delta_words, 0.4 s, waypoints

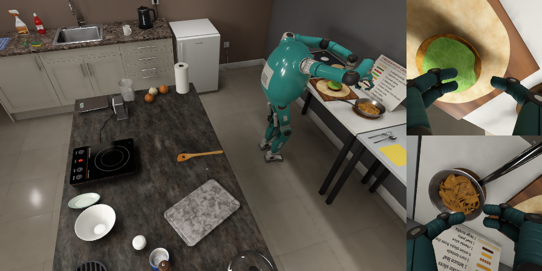R 1214 1100 1662, 21 98 -3, -72 17 67, 26, tips 0 -22 129, 12 21 131, -12 21 131. L 1194 1207 1912, 0 100 0, 78 0 -62, 50, tips 0 34 131, 12 -33 132, -12 -33 132. Base. Camera 2151, 0 69 72, 100 0 0

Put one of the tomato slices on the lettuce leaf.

R right 0 open 1t500500500i500500499m500500500 L left 2 up 37 near 10 tipaway 0 open 1t500500500i500500500m500500500 B500500500
